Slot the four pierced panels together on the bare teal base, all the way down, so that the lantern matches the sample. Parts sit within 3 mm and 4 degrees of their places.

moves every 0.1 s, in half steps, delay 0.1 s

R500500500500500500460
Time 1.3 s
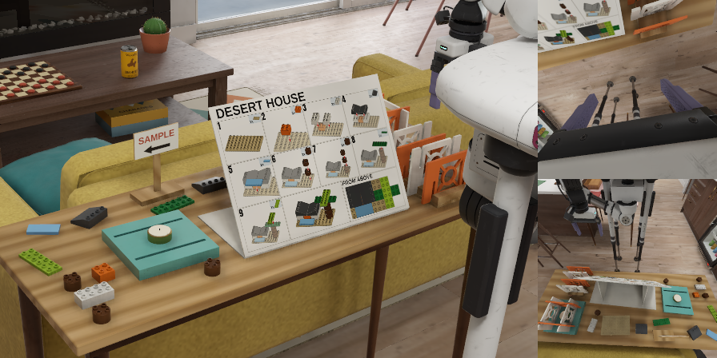C526 R595654661500600500581500559110e669631621

R501504504500504500460
R501508513500510500460
R503514521500520500460
R502520530500528500460
R502526538500534500460
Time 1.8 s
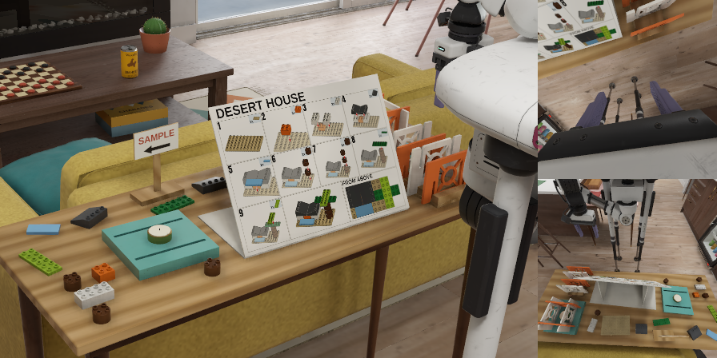C526 R595656664500600500586500551070e669630622

R501528542500536500460
R503530544500538500500e493490502
R503530544502540501500
R505530545502540501500
R503530542502538501500e495516519
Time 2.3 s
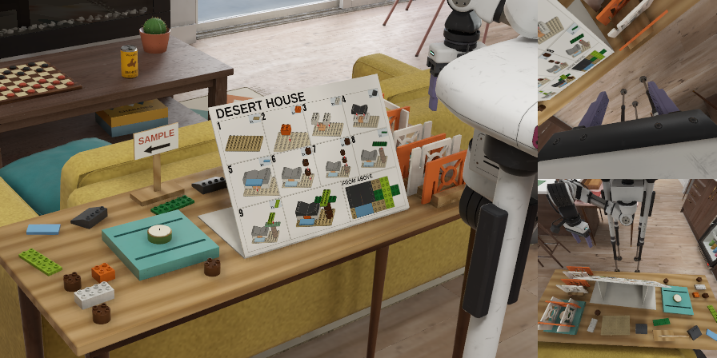C526 R596664675500600500598500519068e667629623

R503530542500538500500e494520523
R503532542499540502500e493524525
R503532544500540500500e492518523
R503532544502540501500e491510518
R503532542502540501500e490504514
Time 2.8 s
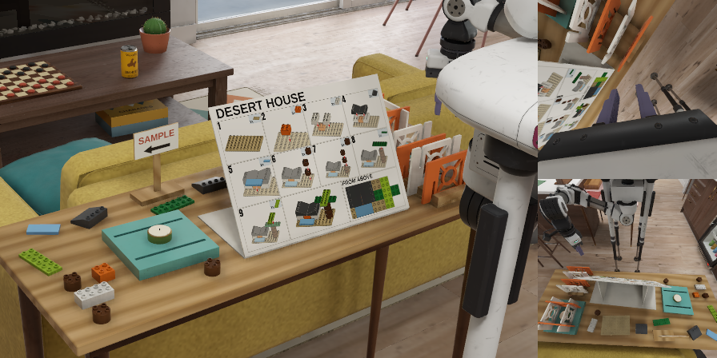C526 R597672686500600500599500484030e665633629

R503532542500538500500e490504514
R503532542500538500500
R503532542500540500500
R502534540502540501500
R504534540502538501500
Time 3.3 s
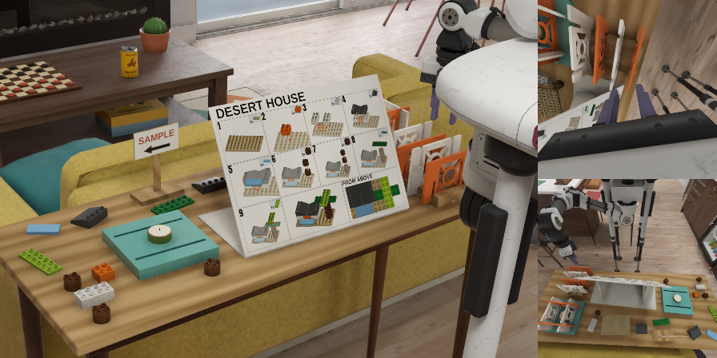C526 R598681698500600500585500448030e661635634

R504536540500538500500
R502538538500540500500e488506515
R502536532500536500500
R502530523502528501500
R500522515502520501500
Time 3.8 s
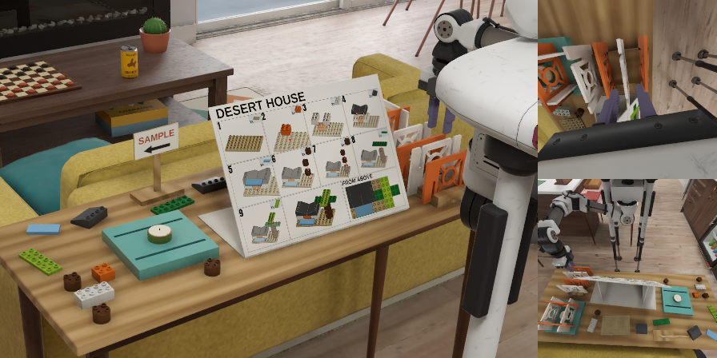C526 R599690706500600500566500425030e659637638

R500514508502512501500
R499508502500506500500
hold
hold
R500502500
R500518500
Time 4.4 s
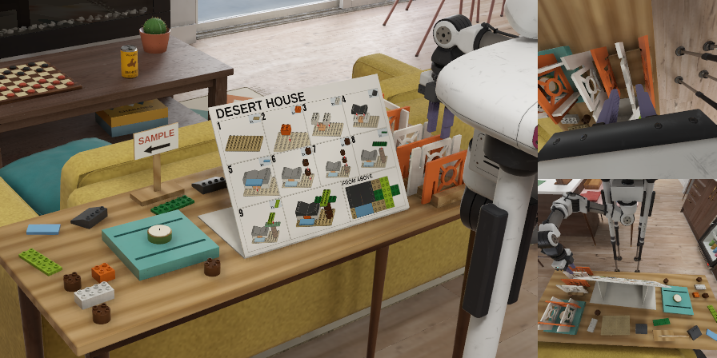C526 R599693707500600501560501420030e658639639

R501536498501500498500
R501548498e503514503
R500550500501500498500
R500544500
R500532500500500500470
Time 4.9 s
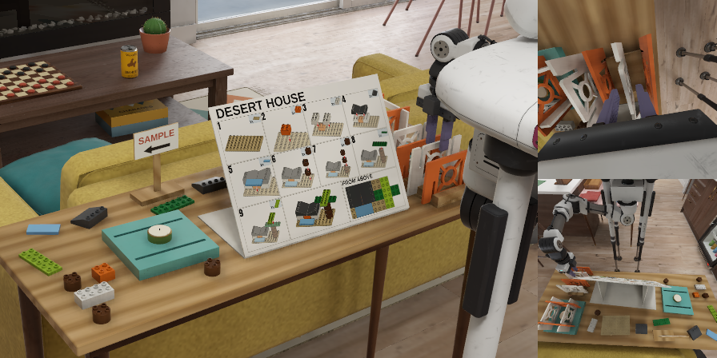C526 R599701707501600501560500420030e659642639

R500518500
R500508500
hold
hold
hold
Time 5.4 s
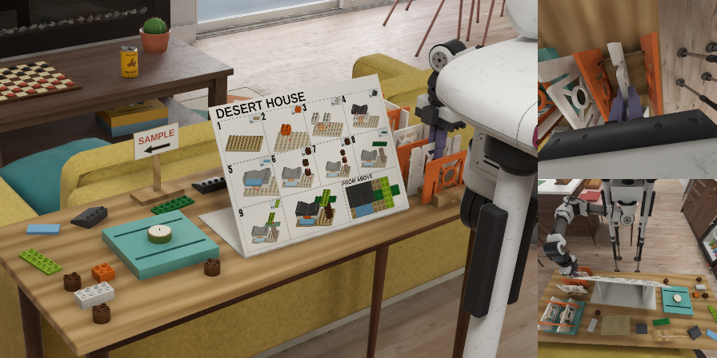C526 R599706707501600501560500420006e659644640

hold
R500500500
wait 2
R500476500
R502448499
R508418492e498458485
R512404485e500448477
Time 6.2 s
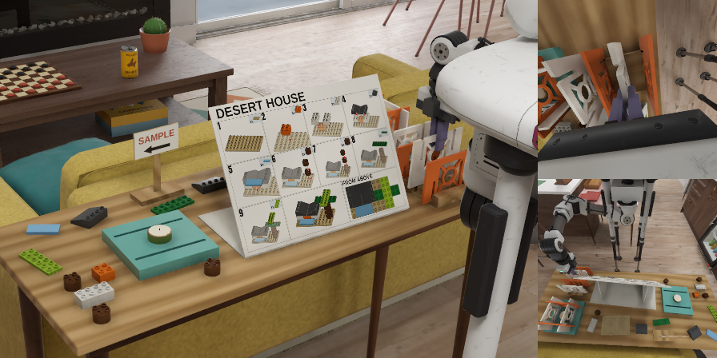C526 R599697707501600501560500420005e659640638

R504398470e498446475
R486404459e495454480
R460418448499500498500e493478496
R441432441499502498500e486486507
R427450439e481498518
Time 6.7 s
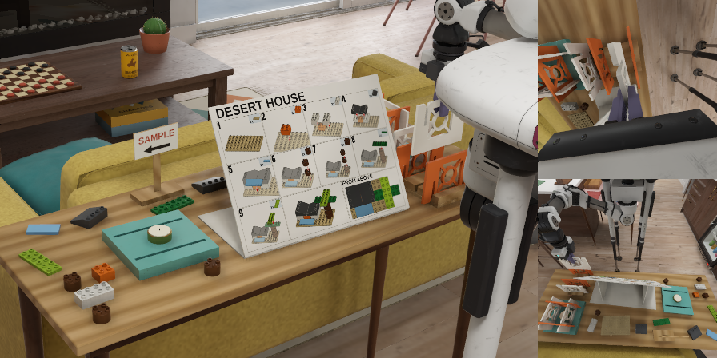C526 R595675697501600501560500420005e659631634

R419460437e473500524
R413470438498500499500
R411478439
R409482438
R409486438500502500500e451470520
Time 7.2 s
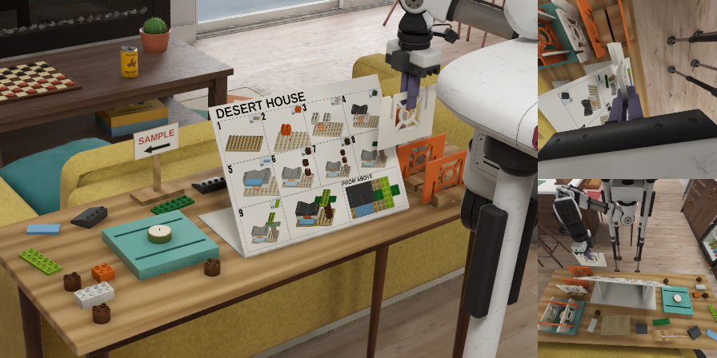C526 R571666680502600500559499419005e649628641

R408490440e444484531
R408492440498500499500e438500539
R408494440498500499500e432498536
R408494440e429484527
R406494440e423480523
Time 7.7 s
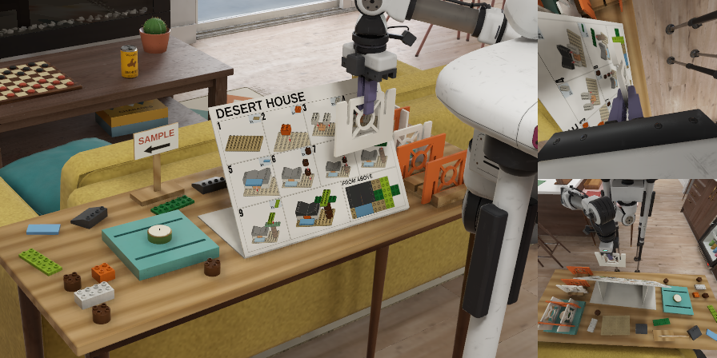C526 R550664666503600500558498419005e636625647

R406496442e417502534
R408498442498502499500e411506530
R408498442
R406498442
R406498442
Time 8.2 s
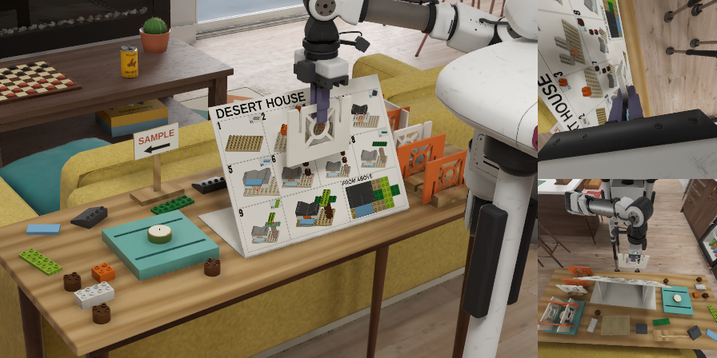C526 R526663651504600499557497418005e615623654

R406498442500500500500e400498504
R405498444e395512505
R405502446
R404502448500502500500
R402500449
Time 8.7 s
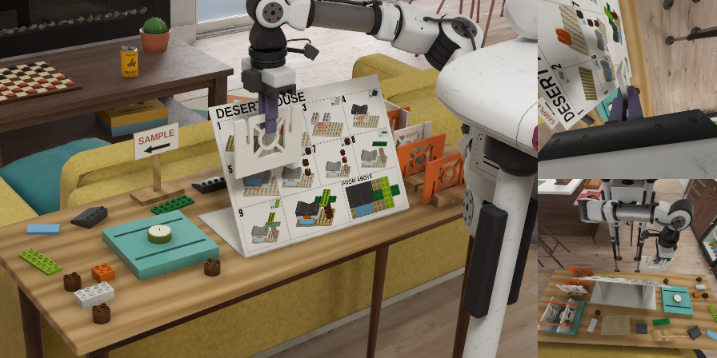C526 R501663636505600499557497418005e588623654

R399502450
R398506456500500500500
R398510464e399508459
R396516479e402514455
R396524493499502502500e407524454
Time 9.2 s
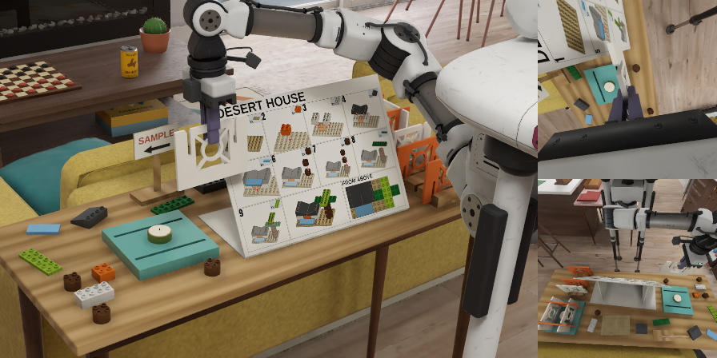C526 R475665625506600499556496418005e561624646

R403540515e414536458
R412552536500500500500e425544461
R427562555500500500500e438548469
R441570565e449544474
R455578569e460544481
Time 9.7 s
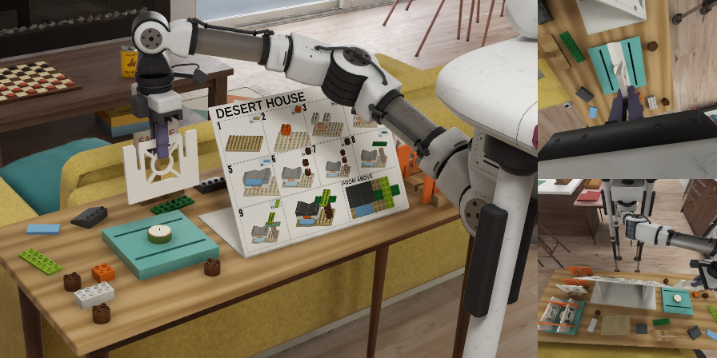C526 R453677632506600498555495417005e539633635

R464582565
R474576551500502500500
R484564537
R492544521
R499528512
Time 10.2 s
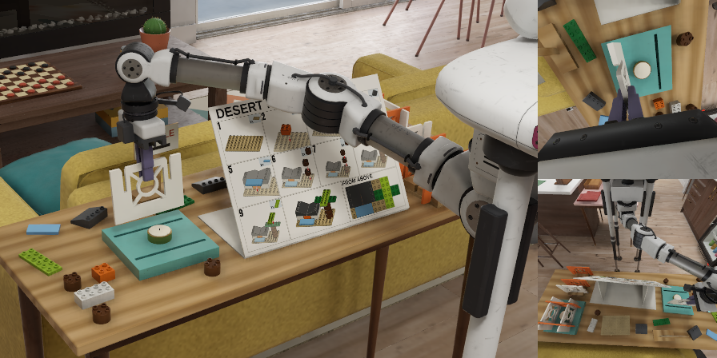C526 R445695644507600498555494417005e531645631

R501512504
hold
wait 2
R500502500
R498506499
R498508499502500501500
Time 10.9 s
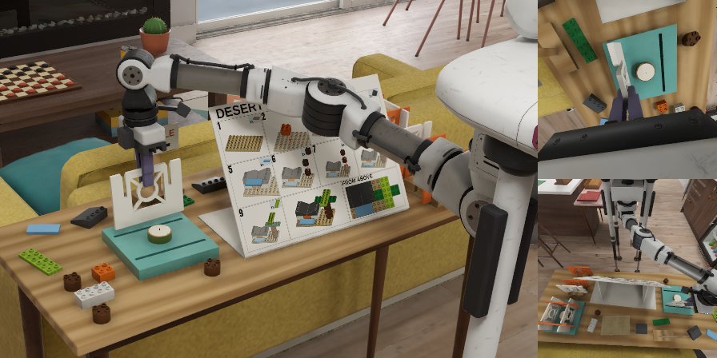C526 R445697645506600498555495417005e531647631

R498510499
R500510500
R500510500
R500510500
R501510498
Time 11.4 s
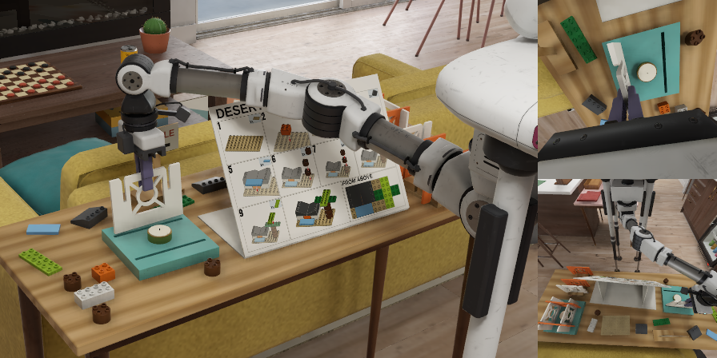C526 R445700645506600499555496416005e531648632

R500508500
R498504501
R496502501
R496502501
R499504502
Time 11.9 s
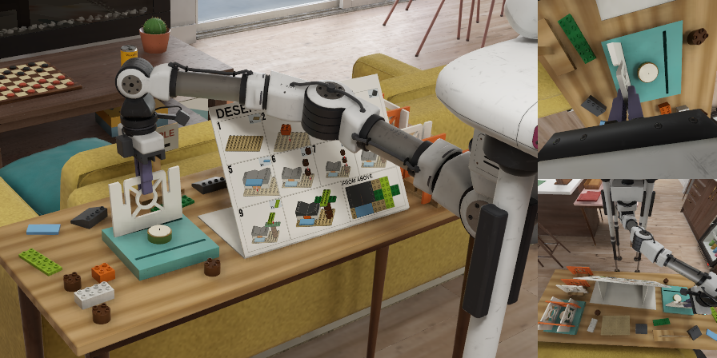C526 R445702645506600499555496417005e530649632

R502506501503500505500
R505508497
R505510497505500505500e523490523
R505512497503500505500e520490520
R505510497502500507500
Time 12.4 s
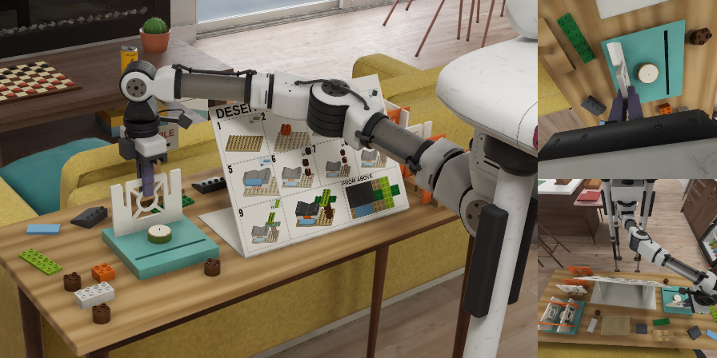C526 R445703644504600500555498417005e533649635

R504510499
R501510498
R500508500
R500506500
hold
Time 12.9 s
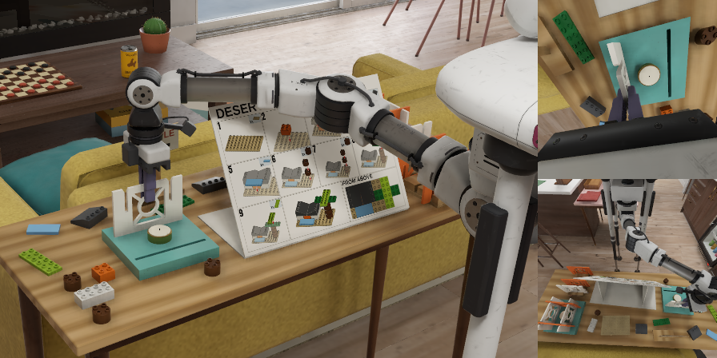C526 R446705644500600502555501417005e536648638

hold
R500502500500500500525
hold
hold
hold
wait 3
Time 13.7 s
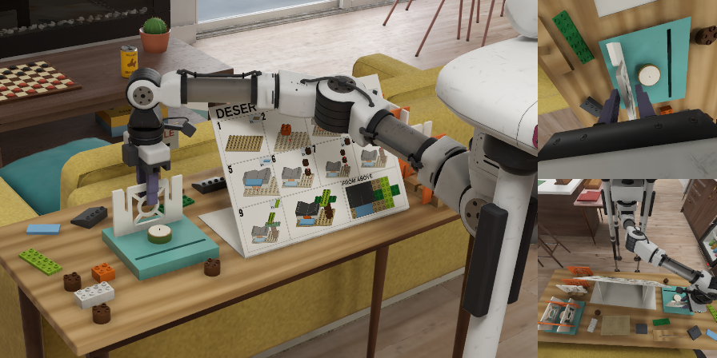C526 R446706644500600502555501417030e536648638

hold
hold
R500480500
R500458500
R500434500500496500500
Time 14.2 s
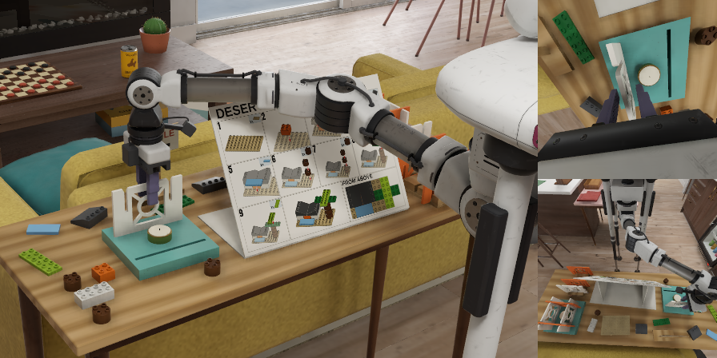C526 R446705644501600501555501417030e536648638

R505424497500490500500
R519420491500480500500e513458499
R535424486501468498500e531452508
R548428484501462498500e542452520
R554434483498460499500e549458525
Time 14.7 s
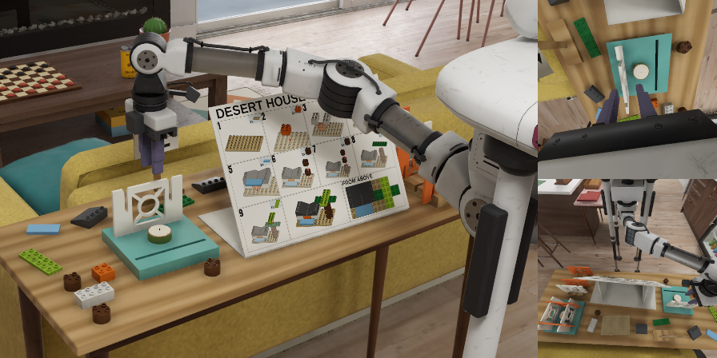C526 R449686642501600502566501425030e539639637

R562442485498462499500
R565446488498462499500
R570450492501462498500
R573456497501460498500
R576462502499460498500e569476527
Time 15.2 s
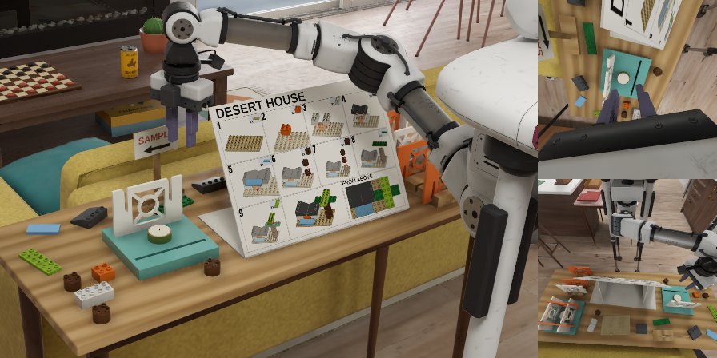C526 R465671639500600502588501452030e554629644

R578466508498460499500e573480528
R581472513498462499500e575486528
R584478520499462498500e576494526
R583484524499462498500e574500526
R582490528499460498500e574506524
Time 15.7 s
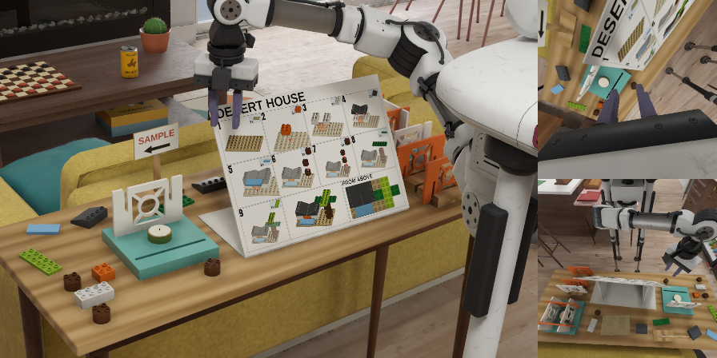C526 R485663641500600502599500485030e573625652

R581492532500460500500
R579496536500462500500
R579496538499462498500
R578498540499462498500e571518515
R577500539501462498500e570518510
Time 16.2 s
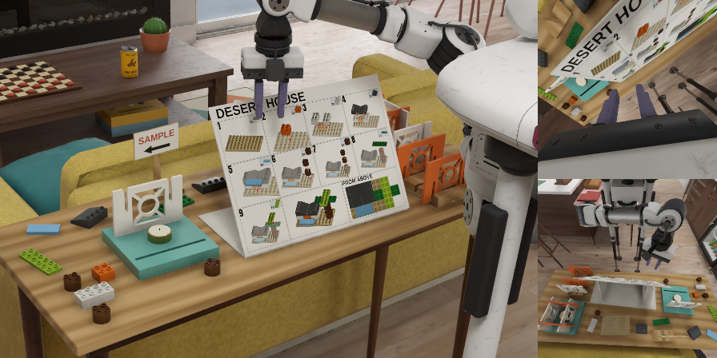C526 R506661650500600501598500519030e592628657

R576500541501462498500e568520508
R574500540498462499500e566526507
R576500543498462499500e571512498
R576502543501460498500e573500489
R575500545501460498500e570502487
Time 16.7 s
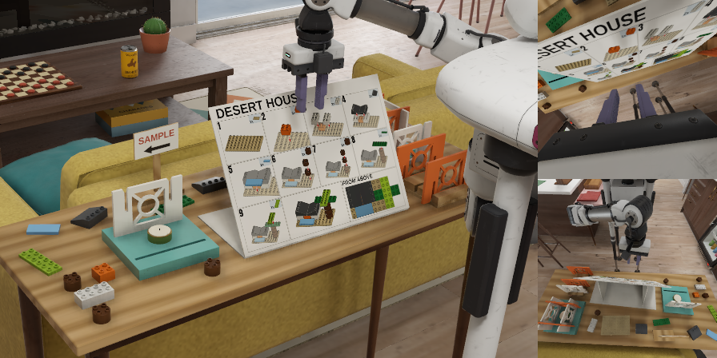C526 R526661660500600501586500552030e611633659

R573500544501462498500e569498483
R573500546500462500500e565500482
R573500546500462500500e561502481
R573500546500462500500e556496478
R572500548501460498500e551500478
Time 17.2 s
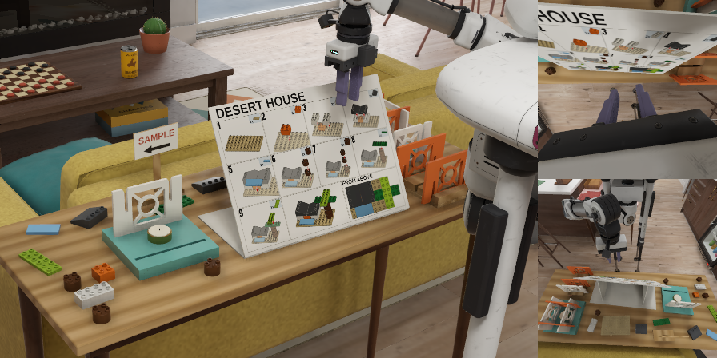C526 R545661672500600501563499578030e628634655

R570500550501460498500e547498477
R567502553500462500500e543498478
R566504555500462500500e538506483
R566508557501460498500e532512488
R563512558501460498500e527500484
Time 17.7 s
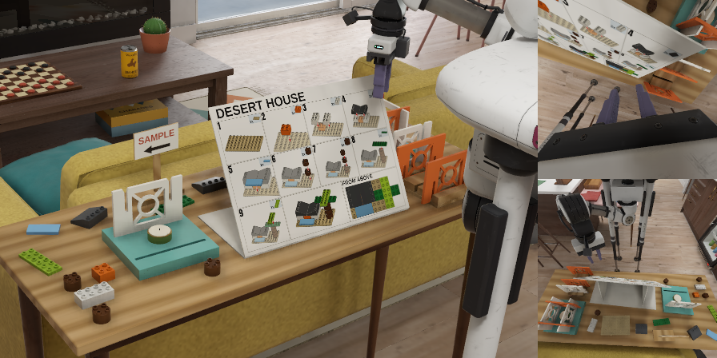C526 R563661685500600501533499594030e640634650

R558516561501462498500e522502487
R553518564500462500500e513516497
R548526567500460500500e507518504
R542532567500460500500e502504501
R536538568502462499500e497506505
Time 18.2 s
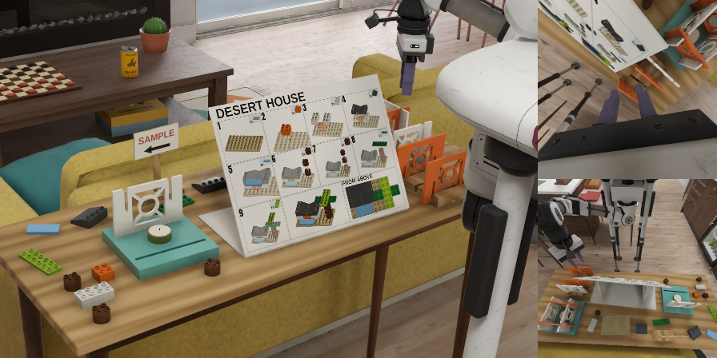C526 R577665701500600500498500600030e645637648

R528542567502462499500e490520514
R520550565502460501500e486532521
R517558562500460500500e484536521
R510564556500462500500e482538522
R504568549502462499500e484538521
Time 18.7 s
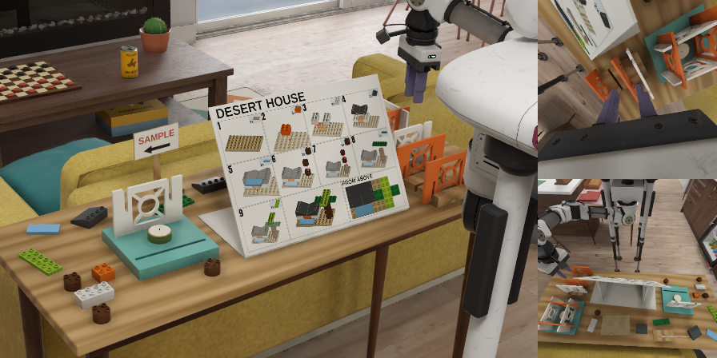C526 R585677718500600500464500593030e642642652

R499562535502468499500e490534514
R499552520502474501500e495526509
R499534510500484500500
R499520504500490500500
R498508501
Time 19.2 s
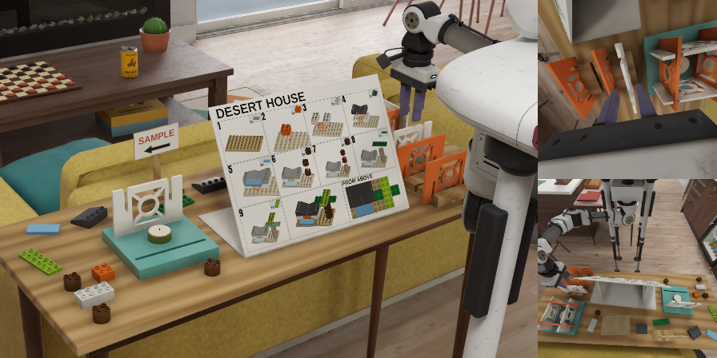C526 R585691726501600501442500581030e640650655

hold
R500500500
hold
R500502500
R500518500
R500538500498500501500
R502550501
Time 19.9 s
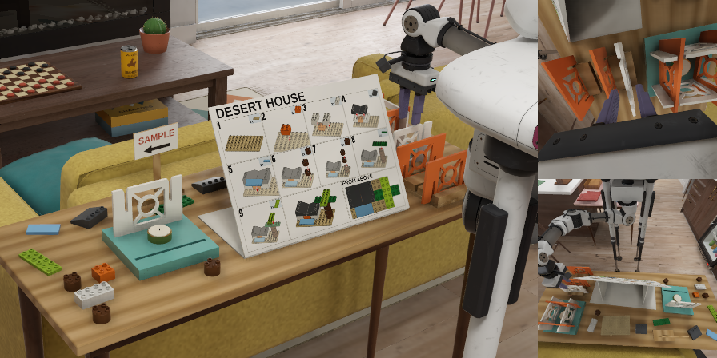C526 R585694726501600501440500580030e640651655

R500550500
R500542500
R500532500500500500470
R500520500e505506497
R500510500e502500499
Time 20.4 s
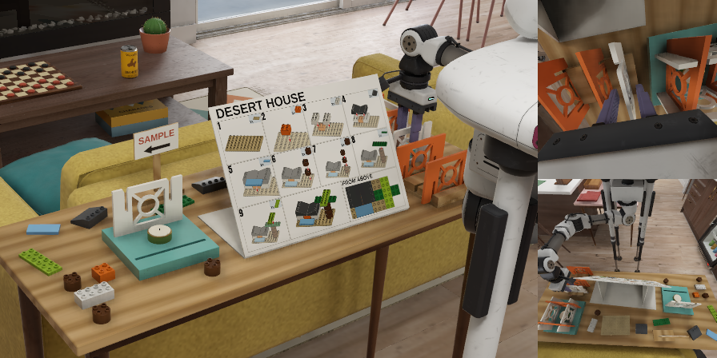C526 R585705726500600499440500580030e641658656

Re500498500
hold
hold
hold
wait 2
R500476500
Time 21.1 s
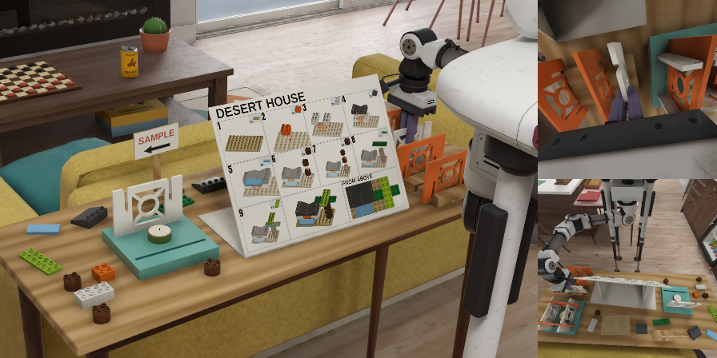C526 R585706726500600499440501580005e641658656

R502448501
R515420504e497460495
R532406504e501450490
R545400502e508450484
R547400494499502502500e511450482
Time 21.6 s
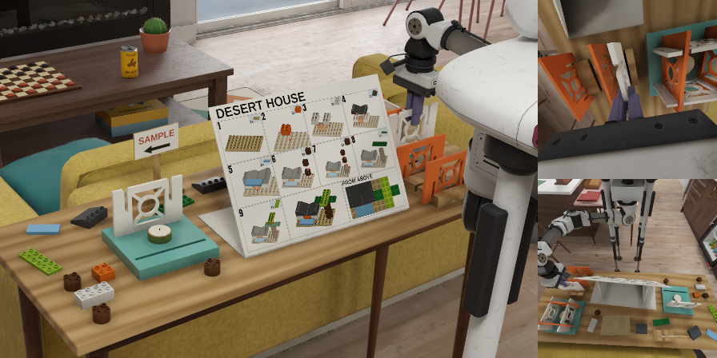C526 R588692727500600500440500580005e641651655

R541400480e517450476
R528402464e520452470
R511410445
R492422428500500500500
R471438416
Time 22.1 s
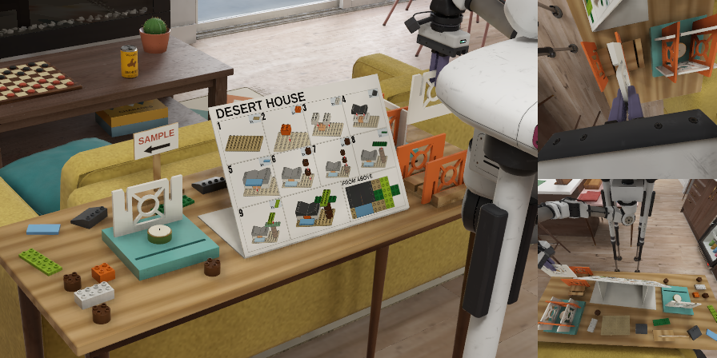C526 R597667720499600500441499581005e645638649

R456450410500500500500e520470472
R443464410e512472476
R439474411499502502500e507478483
R432484412e500484492
R428488413e493482496
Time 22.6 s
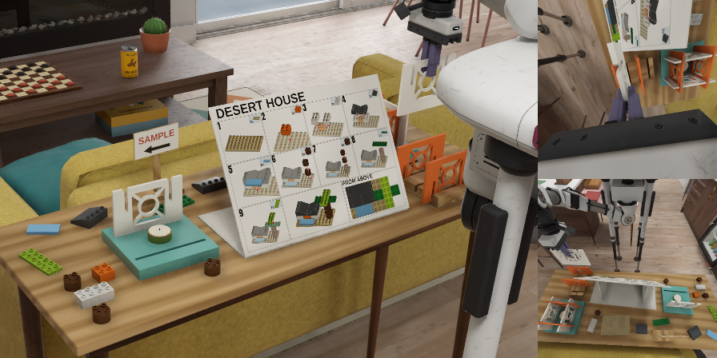C526 R586655697499600501441498581005e650631642

R423492415e485480500
R421496417e478480505
R420500419499502502500e473480507
R418502420e466480510
R417504422e460476512
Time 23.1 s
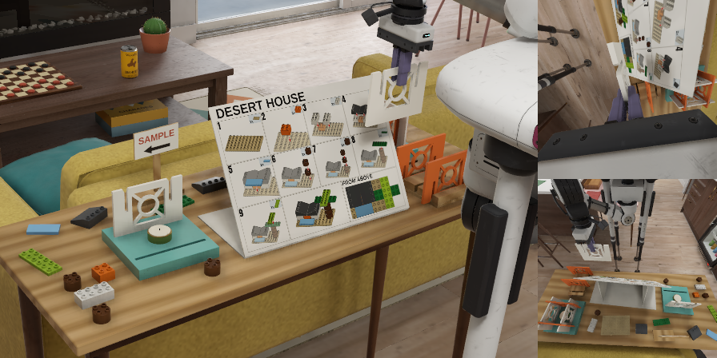C526 R567653676498600501442498581005e646626642

R415506423
R414508427499500502500e442500532
R413510429e435504534
R413510431e426508538
R411510431501502502500e416506536
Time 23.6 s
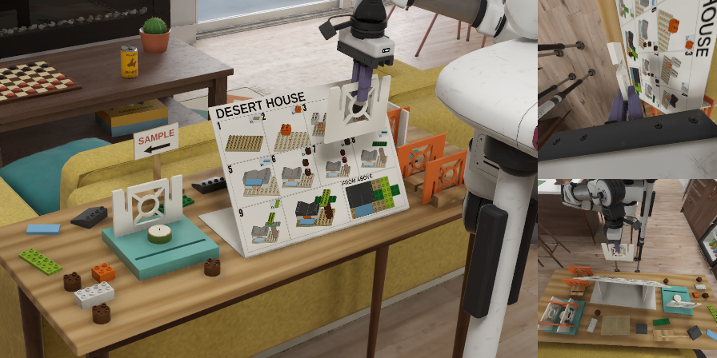C526 R545654657497600502442497582005e633623648

R410512435e411504530
R409514437e404510528
R409514438e399506521
R406518440e399502513
R405518446e392514510
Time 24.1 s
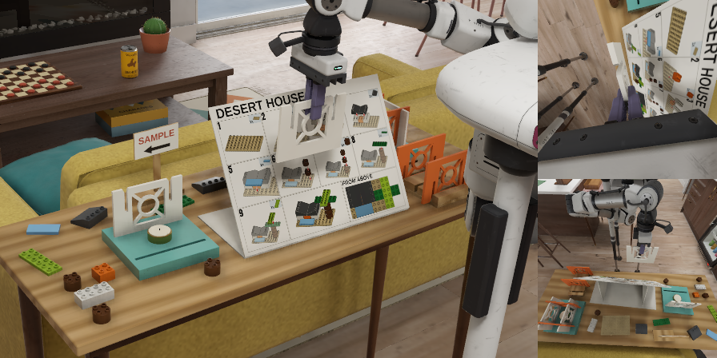C526 R519658638497600502443496582005e604624656

R402518447e391516504
R401522451501502502500
R401522453
R399524459
R398528464e405506475
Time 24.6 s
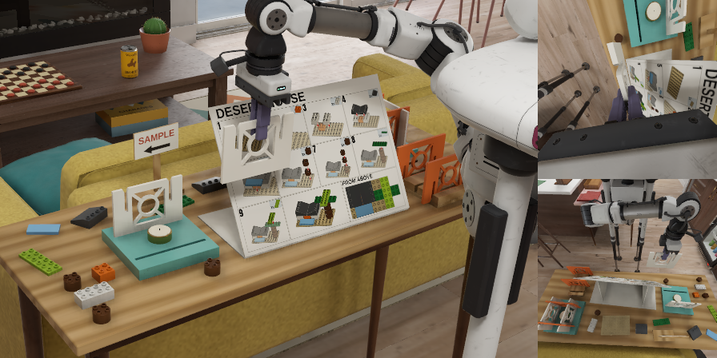C526 R496663626496600503444495583005e581626655

R398536473499500502500e409508469
R399540481
R404554495
R413566508501500502500
R433584517501502502500e455540490
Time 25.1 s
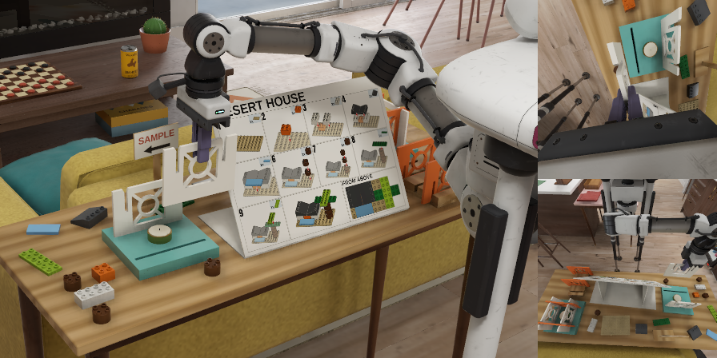C526 R471673620496600503444495583005e557631647

R455592521
R476586519
R491572512499500502500
R498548506
R499528504
